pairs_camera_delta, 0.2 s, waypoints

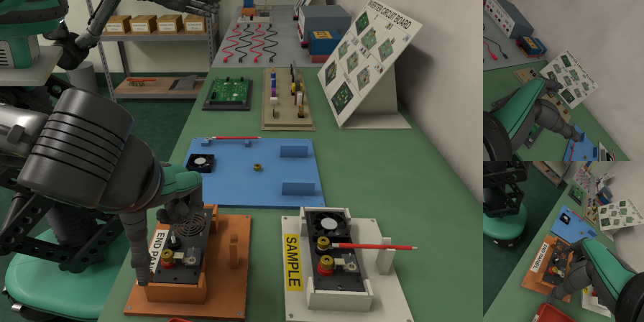R -101 94 420, 3 83 56, 15 -56 82, 70, tips 15 -11 123, 16 103 125, 6 44 78, -10 40 66, -22 39 60. L -111 -412 856, 64 57 -50, -73 28 -62, 96, tips 15 12 123, 21 -106 124, 4 -106 125, -13 -107 122, -28 -104 102. Camera 399, -3 -83 -56

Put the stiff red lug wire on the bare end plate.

R: grip=+2 thumb thumb_x=+0 thumb_y=-1 thumb_z=+0 index index_x=+0 index_y=+3 index_z=-1 middle middle_x=+0 middle_y=+0 middle_z=-4 ring ring_x=+0 ring_y=+0 ring_z=+0 little little_x=+1 little_y=+0 little_z=-1 | L: position x=+0 y=+0 z=+0
